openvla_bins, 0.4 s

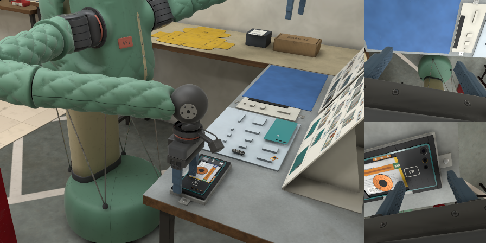R 8 144 945, -4 89 46, -45 40 -80, 75. L 423 -406 1418, -3 88 47, -60 36 -72, 110. Camera 600, 3 -89 -46

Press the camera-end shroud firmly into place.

135 127 126 128 128 128 174 128 128 128 128 128 128 255
